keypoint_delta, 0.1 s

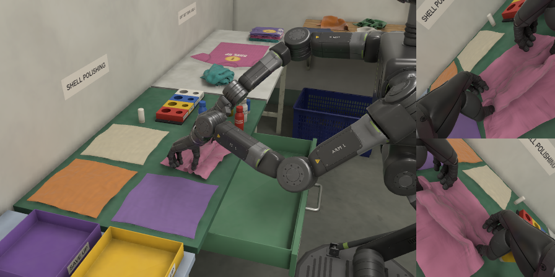R -17 757 1307, -1 100 0, -99 -1 16, 41, tips 15 20 125, 21 76 126, 4 75 126, -14 77 123, -29 81 111. L -81 757 1140, -1 100 0, 84 1 -54, 41, tips 15 -21 125, 21 -76 126, 4 -79 126, -13 -79 122, -30 -78 111. Base. Camera 1553, -1 50 87, 100 1 0

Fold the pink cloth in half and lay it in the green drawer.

R500500500523500495476499503t499486499i500512498m500510499r501507499l501506499 L500500500520500488480500514t500516500i499490499m500493500r501494500l502491498 B500500500
